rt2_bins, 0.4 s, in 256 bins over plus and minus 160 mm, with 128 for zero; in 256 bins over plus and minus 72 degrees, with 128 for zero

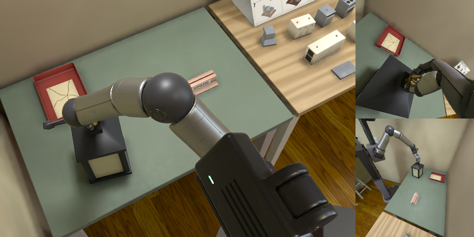R 507 -324 1054, -2 8 -100, 19 -98 -8, 19, tips 13 23 104, 18 53 105, 4 55 105, -11 50 103. Base. Camera 155 174 2002, 11 -50 -86, -98 -19 -1

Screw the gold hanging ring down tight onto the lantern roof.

0 128 128 129 128 128 142 188 127 113 132 129 137 130 128 133 129 128 130 128 128 128 128
